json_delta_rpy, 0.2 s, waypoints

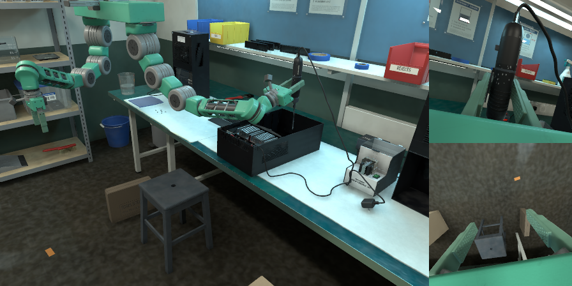R 470 77 898, 0 0 -100, 0 -100 0, 104. L -295 903 1135, -91 19 36, 20 98 1, 39. Base. Camera 799 1557 1454, -62 -65 -44, -72 69 1

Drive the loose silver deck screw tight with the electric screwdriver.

{"right": {"position": {"x": -0.2, "y": 0.9, "z": -1.0}}, "left": {"position": {"x": -0.4, "y": 0.3, "z": 1.3}, "rotation": {"roll": -0.6, "pitch": 0.4, "yaw": 0.1}, "grip": 0.29}, "base": {"forward": -0.1, "left": 0.0, "turn_left": 0.0}}
